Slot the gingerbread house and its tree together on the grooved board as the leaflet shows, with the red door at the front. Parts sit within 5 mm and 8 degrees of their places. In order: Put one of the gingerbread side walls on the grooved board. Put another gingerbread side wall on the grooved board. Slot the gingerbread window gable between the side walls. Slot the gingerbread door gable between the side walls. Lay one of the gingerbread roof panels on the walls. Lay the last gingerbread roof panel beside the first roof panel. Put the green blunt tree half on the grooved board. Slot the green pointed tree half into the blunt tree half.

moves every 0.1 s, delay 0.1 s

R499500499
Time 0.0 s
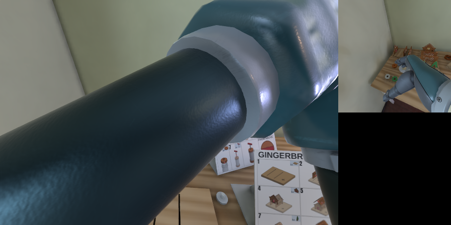C527 R430552267428569500497496600096t515488623i521606624m504606625r487607622l472604602e534499281 E500527

hold
Ri501500500r500489501l500498501
Ri502500500m501500500r500458494l502476507
Rm502500500r502437467l506446496
Rm502500500r503449447l507439468
Ri501500500r502476456l504462454
Rr501496479l502488463
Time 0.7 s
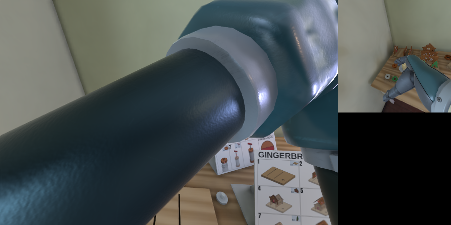C527 R430552267428569500497496600096t515488623i523606624m506606625r489543591l477550598e534499281 E500527

Rl500500483
Rr500501495l501500494
R500497499
R500491499e500491500
R500483498e499482500
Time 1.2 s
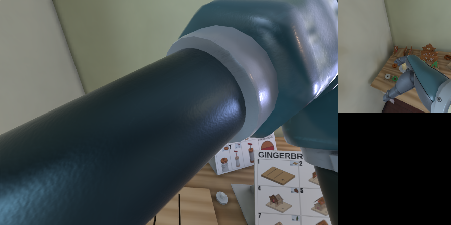C527 R430552267428569500497496600096t515488623i524605624m506606625r490540567l479539560e534499281 E500527

R499477498e500477500
R499473498e502478499
R499475499e502479500
R500479499e500480500
R499481499e500480501
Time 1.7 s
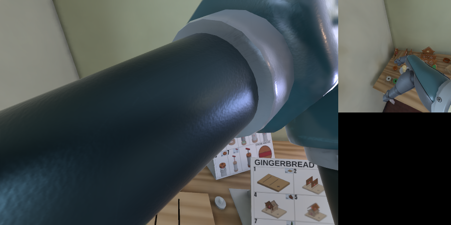C527 R430550267428569500497496600096t515488623i524605624m506606625r490540566l479539559e534499281 E500527

R499482499e499480500
R499487499e497481501
hold
hold
hold
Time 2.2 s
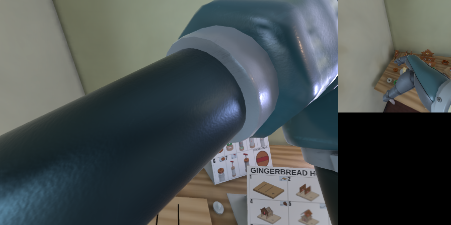C527 R430553267428569500497496600096t515488623i524605624m506606625r490540566l479539559e533499281 E500527

hold
hold
hold
R499501498498500500500
R499503498494501501500e502502503
R499505498488502501500e504504505
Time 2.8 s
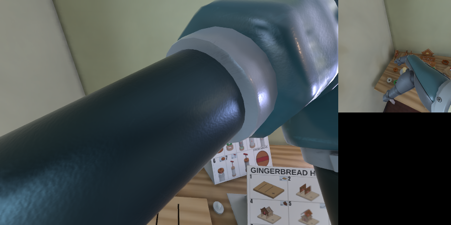C527 R430552267428569500497496600096t515488623i524605624m506606625r490540566l479539559e534499281 E500527

R499507497482503502500e506506508
R498508495476503503500e507509511
R497508493471504504500e509511513
R495506492465506506500e510514515
R493501492460509508500e511516517
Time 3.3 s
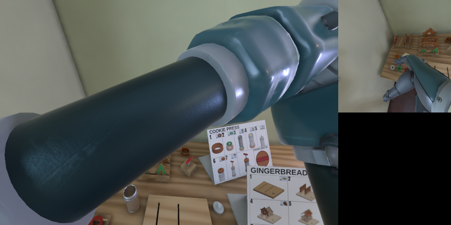C527 R429556264424561479502534594096t515488623i524605624m506606625r490540566l479539559e537503286 E500527

R492495493455510509500e513519518
R490488496450512510500e515522519
R488480502446515512500e515524520
R487472512444517514500e516527520
R487467524441519515500e517529520
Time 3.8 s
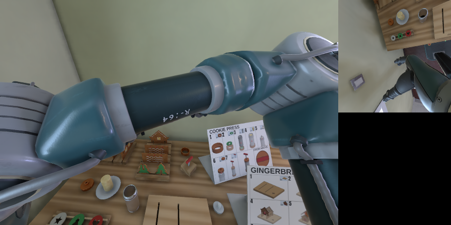C527 R424551261411523461505590544096t515488623i524605624m506606625r490540566l479539559e543513295 E500527

R488464539439522515500e517532519
R491465556437524516500e518534518
R497471572437526517500e518535516
R504481587437528517500
R512494597438530516500
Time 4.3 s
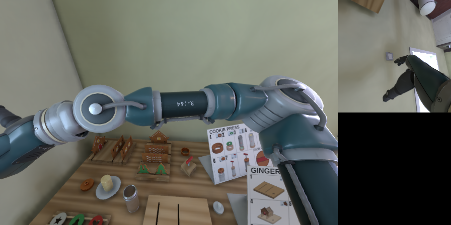C527 R418530288406471515468569435096t515488623i524605624m506606625r490540566l479539559e552528304 E500527

R521510602440531515500
R529526601443531515500e516536508
R536542595446532514500
R542555587450531512500
R545561573454530511500
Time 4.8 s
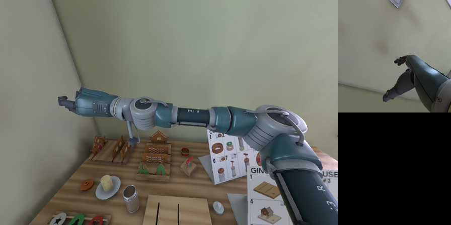C527 R432539344441506580422473444096t515488623i524605624m506606625r490540566l479539559e561546308 E500527

R546566559458529509500
R544566545462527507500
R541563533467524506500
R536556523473521504500
R530546515478517503500
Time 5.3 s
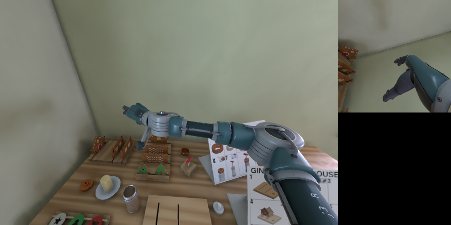C527 R458575374477561576420444521096t515488623i524605624m506606625r490540566l479539559e568559308 E500527

R523536508483513502500
R516525503488509501500
R508513501494505500500
R502504499498502499500
hold
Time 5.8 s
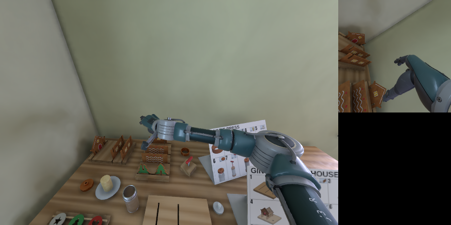C527 R470593379489580559430452552096t515488623i524605624m506606625r490540566l479539559e570564307 E500527

hold
hold
R499500499
hold
R498500498
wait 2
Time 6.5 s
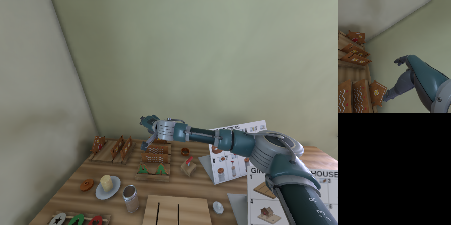C527 R470594379489580559429452552096t515488623i524605624m506606625r490540566l479539559e570564307 E500527

hold
B500501500
B500507501
B499517503
B499528505
B498539506
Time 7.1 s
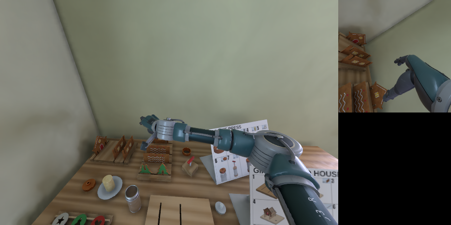C527 R469594379489580559430452552096t515488623i524605624m506606625r490540566l479539559e569564307 E500527

B498548507
B498555508
B498560510
B497564510
B497565510
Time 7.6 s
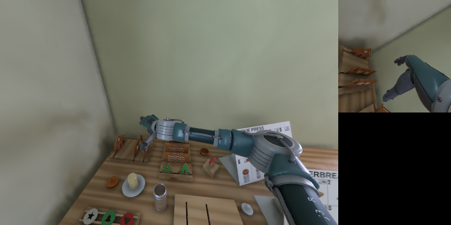C527 R469594379489580559429452552096t515488623i524605624m506606625r490540566l479539559e573564307 E500527

B497563510
B497559510
B498554509
B498548507
B498540506
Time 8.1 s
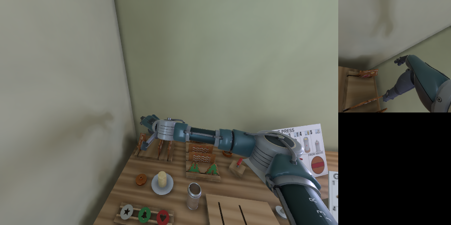C527 R470594379490580559429452552096t515488623i524605624m506606625r490540566l479539559e573564307 E500527

B499529504
B500518503
R502499499
hold
hold
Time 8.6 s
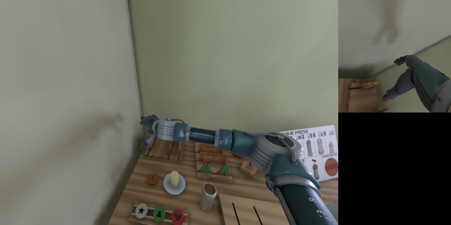C527 R470594379490580559429453552096t515488623i524605624m506606625r490540566l479539559e571564307 E500527

hold
hold
hold
B500500500 E491507
E467528
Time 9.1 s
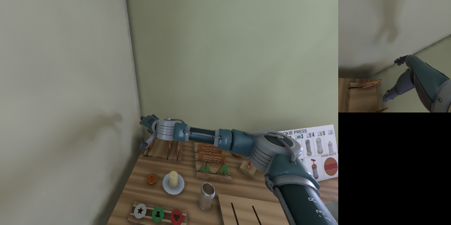C527 R469593378489580559429452552096t515488623i524605624m506606625r490540566l479539559e570564308 E500527

E436554
E413574
E409577
E429560
hold
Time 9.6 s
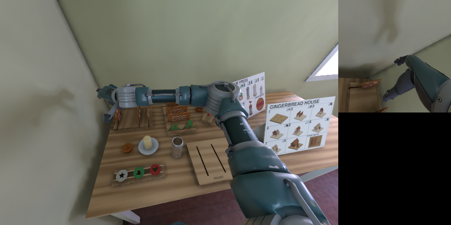C544 R418587360469580551416452524096t515488623i524605624m506606625r490540566l479539559e537557329 E479544

hold
hold
hold
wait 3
R505503506500499498500t500505501i500491501m500494500
R512508515500497496500t500511501i500486501m500489500
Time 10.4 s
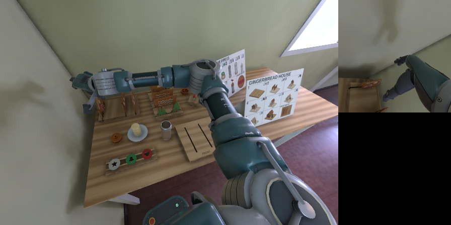C549 R406585353465580548414452516096t515488623i524605624m506606625r490540566l479539559e527555333 E474549

R519514526500493494500t500511501i500486500m500488500
R523518532500491491500t500512500i500489500m500488500
R523516531500491491500t500512500i500488500m500488500
R519513526500491491500t500513500i500487500m500488500
R518512524500492491500t500513500i500488500m500488500e499483498
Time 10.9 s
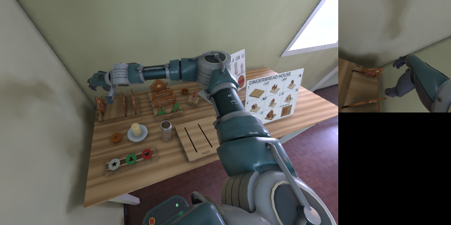C549 R415593366469584544407464505068t515504624i524586625m506589625r490540566l479539559e533548333 E474549

R517512525500492491500t500511500i500488500m500488500e501502500
R518514525500492491500t500510500i500489500m500488500e502523503
R518515524500491491500t500509500i500495500m500489500e502533503
R521518527500490490500t500509500i500496500m500495500
R524521531500489488500t500503500m500496500
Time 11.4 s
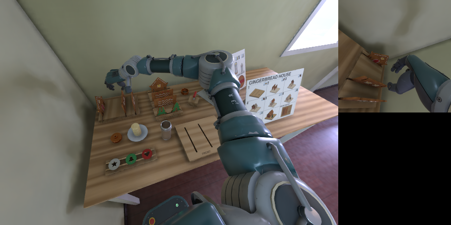C549 R425600380477589540403479491033t515521624i524568625m506570625r490540566l479539559e534551333 E474549

R522522528500489489500t500504500
R517521523500491492500t500503499i500497499m500496499
R512517515500495495500t500501500i500501500m500499500
R507513508500497497500t500501500i500501500
R504507503501498498500
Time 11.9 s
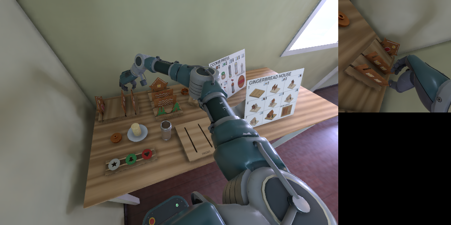C549 R436611394485592536403495475022t515528624i524565625m506565625r490540566l479539559e528562333 E474549

R501504500
R500501499
hold
hold
hold
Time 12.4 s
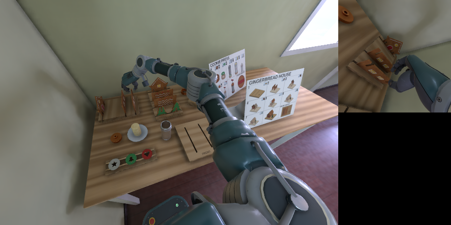C549 R437613396486592536404496473023t515528624i524566625m506566625r490540566l479539559e526564333 E474549

hold
R500498498
hold
R500498498
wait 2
R498506496
R495513495
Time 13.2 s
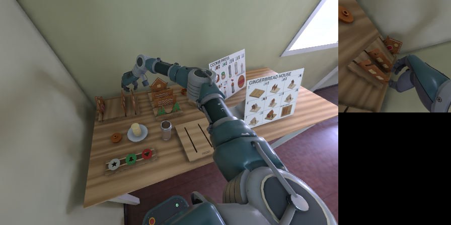C549 R437613396486592536404496473023t515528624i524566625m506566625r490540566l479539559e526563333 E474549

R493519494500500499500
R494521494e491509498
R496523495e493510497
R499521497
R500518498
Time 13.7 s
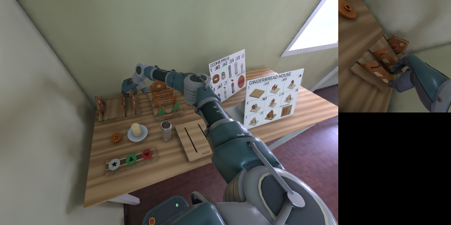C549 R434624394487592536404497473023t515528624i524566625m506566625r490540566l479539559e524568332 E474549

R500513498
R500507498
hold
hold
hold
Rt501513499i498492500m498491500
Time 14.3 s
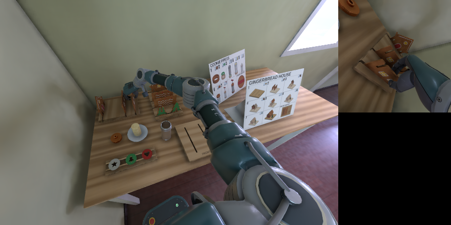C549 R434629394487592536404497473023t515528624i524566625m506566625r490540566l479539559e522571331 E474549

hold
Rt501511500i498492500m498491500
Ri499491499m500495500
Rt500504500m500494499
Rt500506499i499493498m501492498
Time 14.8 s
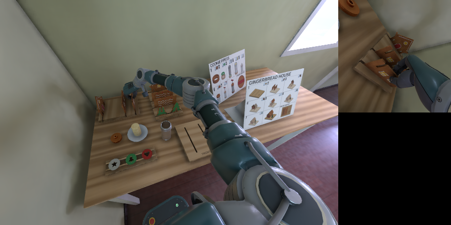C549 R434629394487592536404497473004t516539625i521557626m504557626r490540566l479539559e522571331 E474549

R500500498t500509497i499490496m500491497
Rt500512496i499488495m500491496
Rt500516494i499487494m500492495
Rt500518492i499486493m501495495
hold
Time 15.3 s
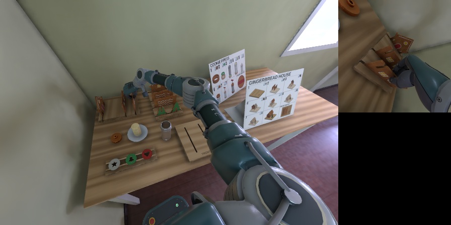C549 R434629394487592536404497473001t515537625i521553624m503553625r490540566l479539559e522571331 E474549

hold
R499490498t498508498i498499500m500502502
R499480498t499512498m500503503
R500467498t499516497i497497500m500503504
R501461498t500518495i498494498e501480504
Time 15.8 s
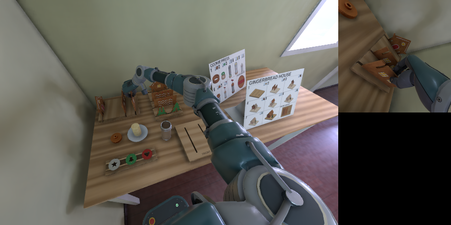C549 R434624394487592536404497473003t514539625i521555625m504557627r490540566l479539559e523569332 E474549

R500460499t501518494i499489496m500496499e500478502
R499464498t502517492m500493496
R499471498
R499478499
R500488499t500500499
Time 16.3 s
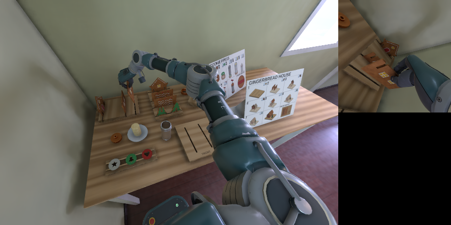C549 R434606394487592536404497473001t513541624i519557626m504558628r490540566l479539559e525559333 E474549

Rt500500499
Rt501502498
Rt502509496
R501498497t504515495i500493497
R507490495t505520493i500492496m500496498
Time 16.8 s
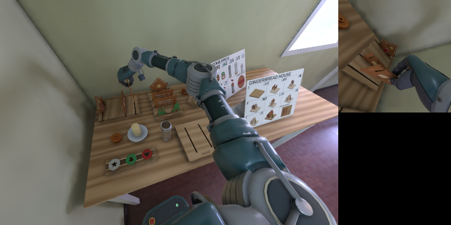C549 R434604394487592536404497473002t513536624i519551624m504555626r490540566l479539559e525558333 E474549

R515481493
R529474489500500501500
R540471485t502506500e547485498
R547470483500499501500t502509499e549484496
R548471481t503512499
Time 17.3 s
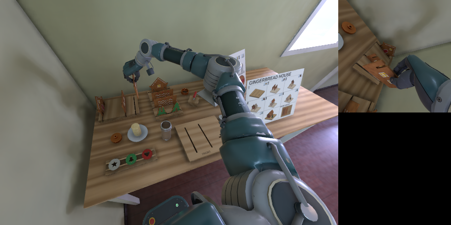C549 R448593389486592537404496473002t514537625i519553625m503554626r490540566l479539559e540553333 E474549

R549475478t504518496
R549479475t504522493
R549485470500499500500t505525489m500497499
R548489466500499501500e551499476
R546495462
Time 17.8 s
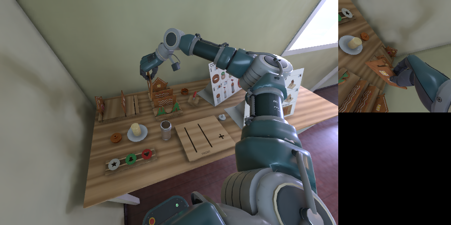C549 R475582377485591537404495472000t516540625i519556625m503555626r490540566l479539559e568549325 E474549

R544500459499499501500
R542506457
R540509456
R538510454500499500500
R538512454
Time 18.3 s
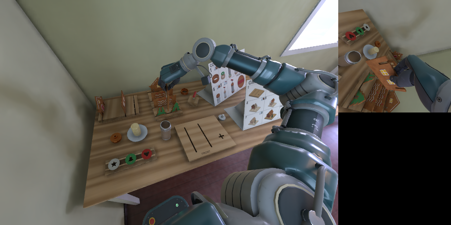C549 R497584355483591537405494471000t516541624i519557626m503555626r490540566l479539559e594553308 E474549

R537515455499499501500
R536518456499499501500
R534524457
R532531460500499500500
R527539466
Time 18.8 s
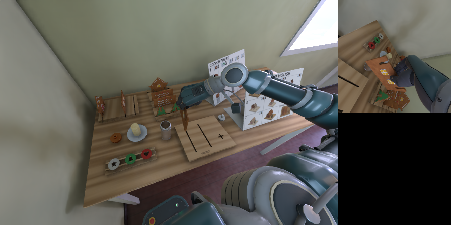C549 R516595333481591537405492470000t516541624i519557626m503555626r490540566l479539559e611558281 E474549

R521544473
R513544483
R507539491500499500500
R503529496
R501520498
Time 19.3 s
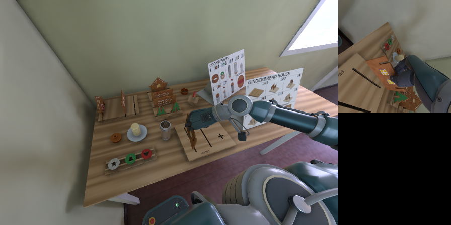C549 R525617323480591537405492468000t516541624i519557626m503555626r490540566l479539559e616558264 E474549

R499510499
R499504499
hold
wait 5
R499500499
R498500499
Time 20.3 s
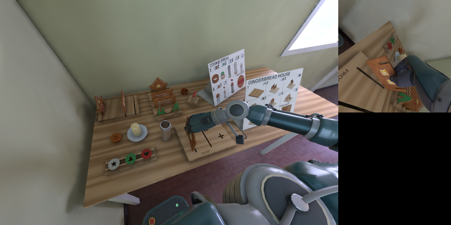C549 R525621323480591537405492468000t516541624i519557626m503555626r490540566l479539559e616558265 E474549

hold
hold
hold
R500503500504490499500
R501506500507482498500e498514503
R501505500506486498500e498514503
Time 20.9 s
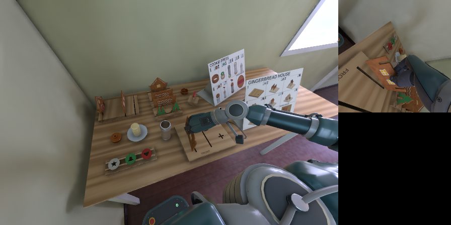C549 R525621323478590538407493463000t516541624i519557626m503555626r490540566l479539559e616558266 E474549

R500502500503494499500
hold
hold
hold
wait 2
R504502500500499500500
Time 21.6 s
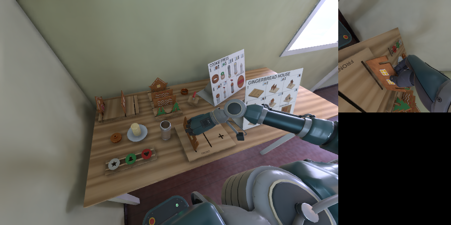C549 R525623324475588540413497451000t516541624i519557626m503555626r490540566l479539559e616561267 E474549

R507504500
R504504500
R500503499
R498502499
R498502499
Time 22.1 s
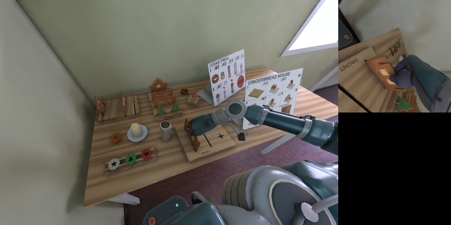C549 R527625324474588540413497450000t516541624i519557626m503555626r490540566l479539559e616562266 E474549

R498502499
R499502498
R500502497
R500502497
R500502497500500499500
